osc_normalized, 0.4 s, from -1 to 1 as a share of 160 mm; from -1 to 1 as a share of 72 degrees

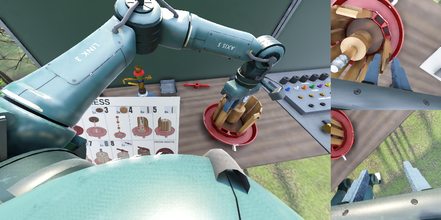R 338 -391 311, 27 0 -96, 0 -100 0, 66. L 469 -87 188, 1 0 -100, -69 72 -1, 22. Base. Head 22 50. Camera 101 28 535, 59 24 -77, 37 -93 0

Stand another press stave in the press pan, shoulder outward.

[0.000, 0.000, 0.000, 0.000, 0.000, 0.000, -0.21, 0.005, 0.213, 0.253, 0.005, 0.001, -0.155, 0.35, 0.000, 0.000, 0.000, 0.000, 0.000]
